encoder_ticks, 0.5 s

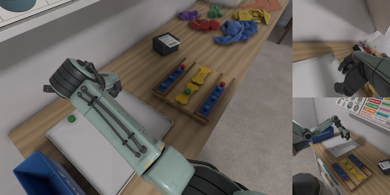R joints -5 29 81 -31 -90 54, 730 -36 116, 0 0 -100, 59 -81 0, 40, tips 19 27 148, 31 86 150, 8 86 150, -13 49 80. Torso joints 664. Base. Camera 362 101 573, 47 -42 -78, -69 -72 -3
1987,2383,2969,1691,1028,2658,40,19,27,148,31,86,150,8,86,150,-13,49,80,664,0,0,2048

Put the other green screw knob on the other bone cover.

1938,2425,2874,1697,1078,2682,40,19,27,148,31,86,150,8,86,150,-13,49,79,664,0,0,2048
